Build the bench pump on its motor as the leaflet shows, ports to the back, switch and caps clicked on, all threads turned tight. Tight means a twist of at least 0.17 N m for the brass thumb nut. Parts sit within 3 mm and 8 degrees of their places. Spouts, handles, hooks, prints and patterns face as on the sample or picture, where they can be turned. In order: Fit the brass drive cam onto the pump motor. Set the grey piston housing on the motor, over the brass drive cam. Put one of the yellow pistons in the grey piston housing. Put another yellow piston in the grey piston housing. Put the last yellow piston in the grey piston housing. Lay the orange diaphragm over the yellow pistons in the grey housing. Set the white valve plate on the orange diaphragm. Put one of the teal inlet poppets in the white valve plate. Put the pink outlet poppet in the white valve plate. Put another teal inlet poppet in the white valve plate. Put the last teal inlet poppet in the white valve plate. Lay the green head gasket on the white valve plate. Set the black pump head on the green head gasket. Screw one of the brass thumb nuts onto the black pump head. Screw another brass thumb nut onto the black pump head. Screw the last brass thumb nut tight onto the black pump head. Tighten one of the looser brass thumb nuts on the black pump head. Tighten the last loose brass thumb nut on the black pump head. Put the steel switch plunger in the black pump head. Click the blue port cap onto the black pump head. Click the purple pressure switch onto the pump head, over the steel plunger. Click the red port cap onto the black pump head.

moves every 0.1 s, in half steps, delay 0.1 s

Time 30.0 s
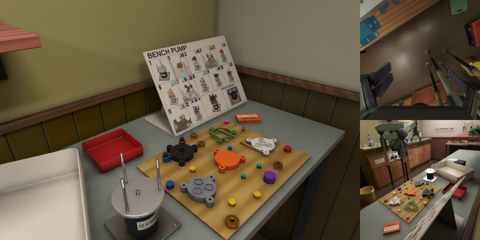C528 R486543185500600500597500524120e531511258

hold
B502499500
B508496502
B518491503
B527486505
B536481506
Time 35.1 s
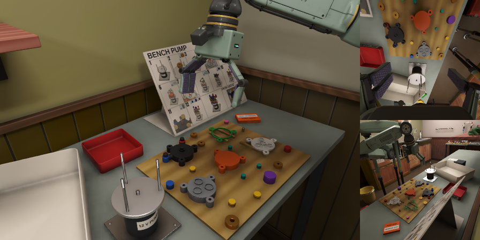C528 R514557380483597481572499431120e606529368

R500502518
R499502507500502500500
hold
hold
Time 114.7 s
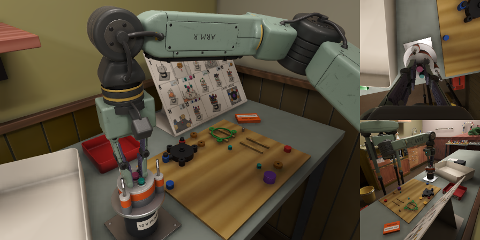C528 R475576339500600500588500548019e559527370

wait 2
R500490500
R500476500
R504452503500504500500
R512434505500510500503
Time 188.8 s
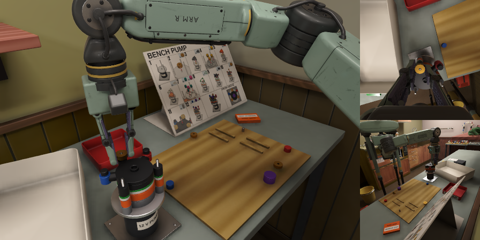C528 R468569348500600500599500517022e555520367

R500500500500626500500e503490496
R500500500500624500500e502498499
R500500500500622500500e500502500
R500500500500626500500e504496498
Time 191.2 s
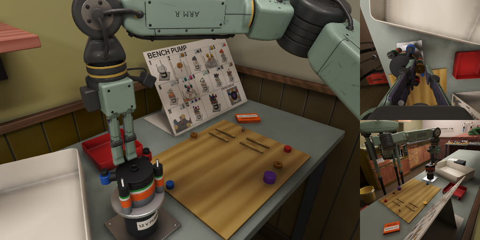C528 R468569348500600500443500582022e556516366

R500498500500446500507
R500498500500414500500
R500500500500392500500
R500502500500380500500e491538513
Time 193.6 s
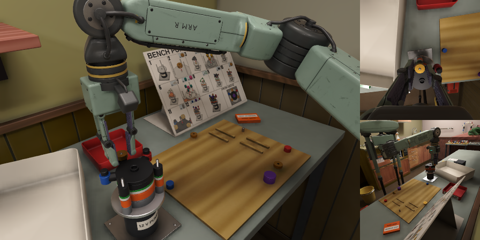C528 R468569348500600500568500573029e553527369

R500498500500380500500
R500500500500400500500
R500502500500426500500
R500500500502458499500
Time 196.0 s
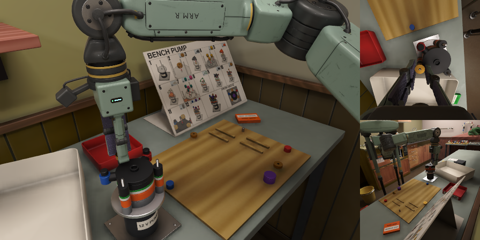C528 R468569348500600500521500402022e556518366

R500500500500624500500e499508503
R500500500500624500500e500500500
R500500500500626500500e496508502
R500500500500622500500e498502501
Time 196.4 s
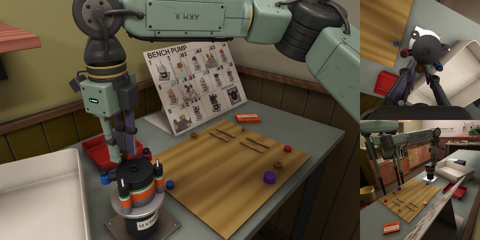C528 R468569348500600500439500421021e556519367

R500500500500624500500
R500500500500624500500e497498499
R500500500500624500500e498502501
R500500500500622500500e497512504
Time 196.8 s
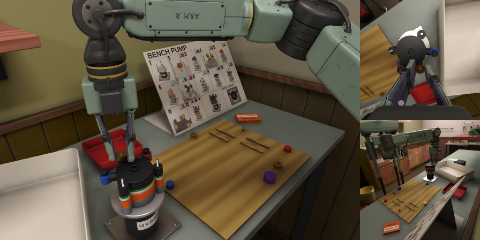C528 R468569348500600500400500495021e556518367

R500500500500626500500
R500500500500620500500e503482492
R500500500500600500500
R500500500500574500500
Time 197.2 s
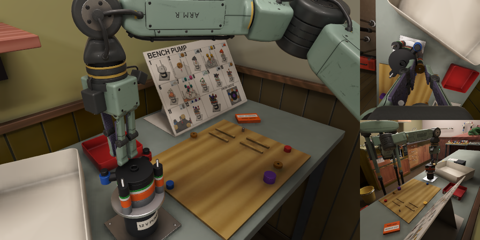C528 R468569348500600500428500570021e556516365

R500500500500540500500
R500498500500516500500
hold
hold
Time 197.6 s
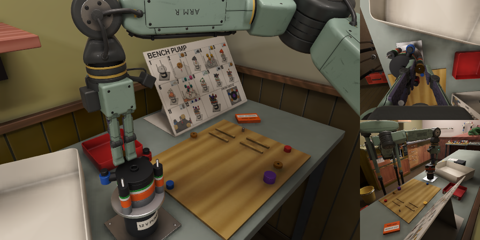C528 R468569348500600500442500582021e556514365

R500498500500500500510
R500498500500500500507
hold
hold
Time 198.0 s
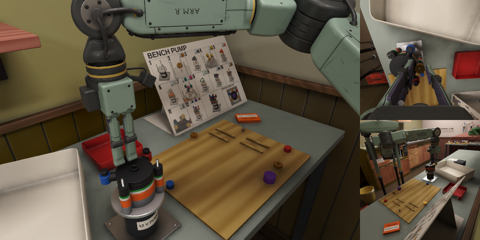C528 R468569348500600500442500582029e556514365

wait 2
R500490500
R501478502500496500500
R505464511500486500500
R512462525500474500505
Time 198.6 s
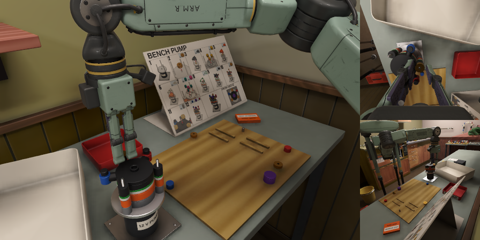C528 R468566348500600500441500580029e557513364

R525474550500456500500
R537494571500438500500
R545514587499418498500
R547526593500402500500
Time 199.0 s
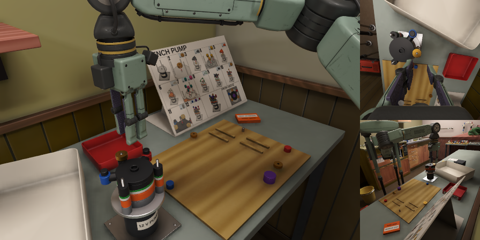C528 R473562359500600500417500555034e564517367

R546534591500392500500
R545536587500388500500
R542538582500386500500e532554520
R541538580502386499500e530550516
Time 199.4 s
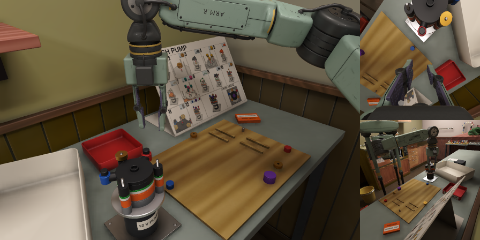C528 R483569378500600499401500483034e572527372

R541540580502386499500e535524508
R539540576500386500500e535514503
R539542576500386500500
R540546578501384502500
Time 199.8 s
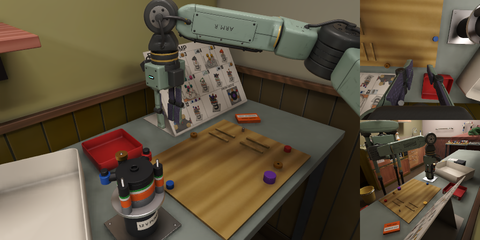C528 R491577394500600499444499417034e578533374

R541548580501388502500
R543552584500388500500
R543554584502394499500
R541554580503404501500
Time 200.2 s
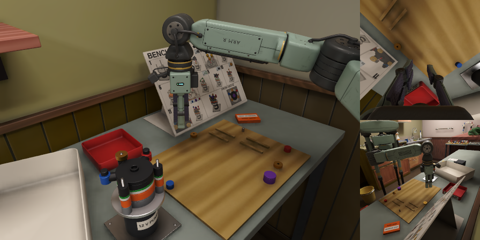C528 R500587411500600499518499402034e581541375

R536550569503424501500
R530544557500442500500
R518532536500464500500
R511522522502480499500
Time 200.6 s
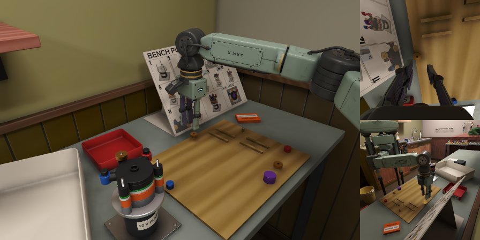C528 R507597424500600499563499422034e582546376

R504510507503492501500
R502504504
R501500502500498500500
R500500500
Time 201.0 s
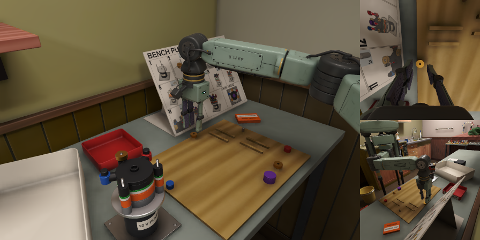C528 R507599426500600500568500426034e582546376

hold
hold
R500506500
R499514498
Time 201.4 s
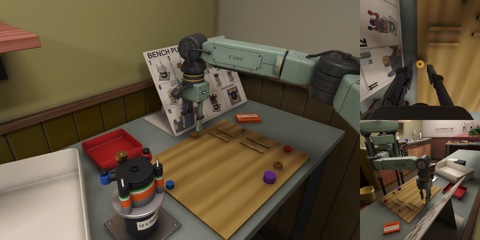C528 R507599426500600500568500427034e582547376

R501526497
R501534497
R502528499
R500520500500502500480
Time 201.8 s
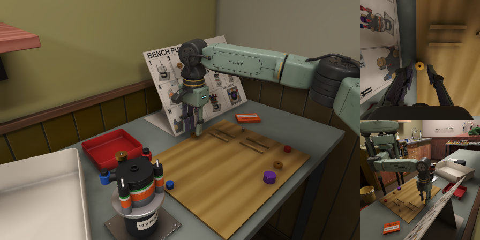C528 R507605425500600500568500427034e583549376

R501510502
R500506500
hold
hold
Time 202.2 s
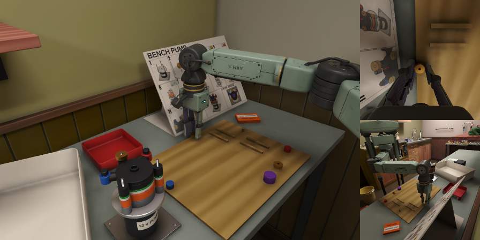C528 R508607425500600500567500426023e583550376

hold
hold
hold
R500488500500498500500
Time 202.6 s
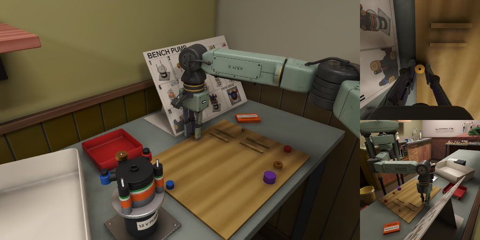C528 R508607425500600500567500426022e583550376

R499474498500496500500
R495450485502486499500
R488438466500472500500
R477428444500454500500
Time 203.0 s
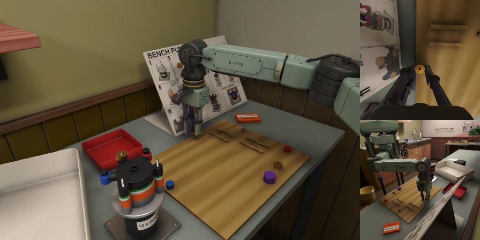C528 R507600424500600500572500431022e583546376

R470428424500442500500
R466434412500432500500
R465440406497424499500
R464446404497418499500e493464495
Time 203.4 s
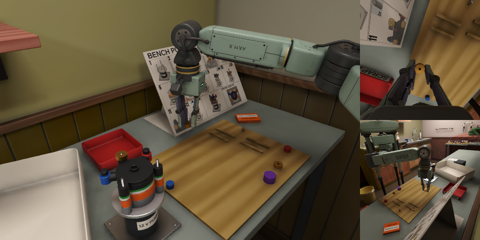C528 R501586408500600501594501467022e584539375

R461448401497412499500e488458493
R459450398498406501500e481464494
R460454399498406501500e478458491
R462458399499406498500e471458490
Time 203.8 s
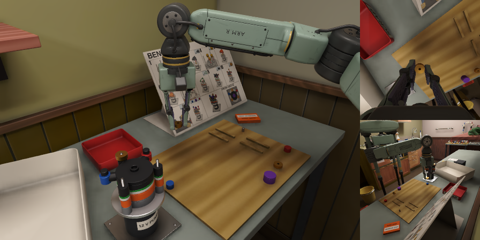C528 R493576387500600500596500529022e581531373

R461460397499406498500e463472493
R460464395498408501500
R461466397498410501500
R460468395500412500500
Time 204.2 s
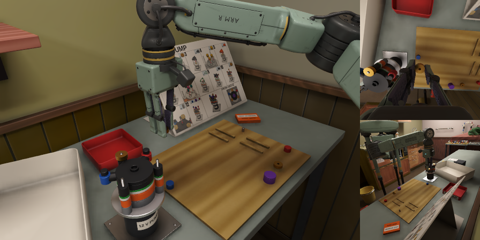C528 R485567366500600500557500582022e572527372

R459470393499418498500
R459476393499424498500
R460480395498432501500
R463492405498444501500
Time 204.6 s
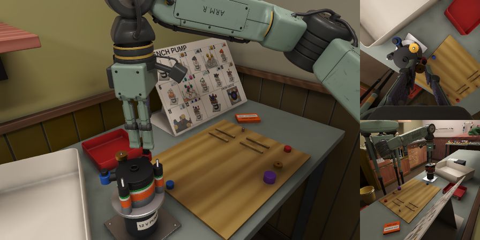C528 R477562345501600501504499600022e558525370

R469502417498458501500
R480514450500474500500
R490516474500486500500
R496512491498494501500
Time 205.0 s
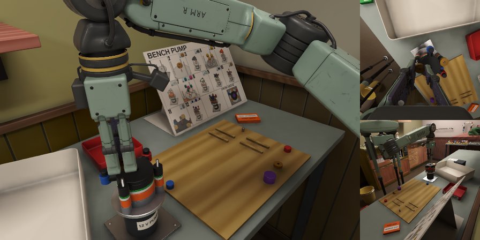C528 R472563330500600501477499597022e550526368

R498506496498498501500
hold
hold
hold
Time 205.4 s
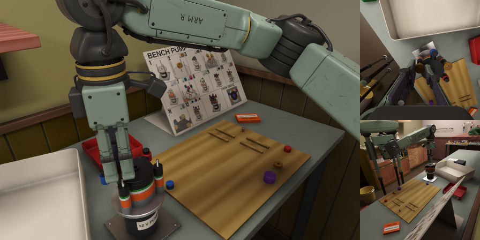C528 R472564329500600500475500597022e550527368

R502504499500496500500
R502508499500494500500
R500512500500494500500
R501514502
R500516500
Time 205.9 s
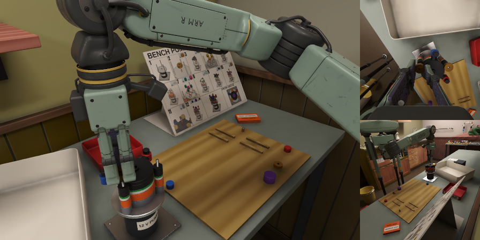C528 R472566329500600500472500596022e550528369

R500516500
R500516500
R500512500
R499506498
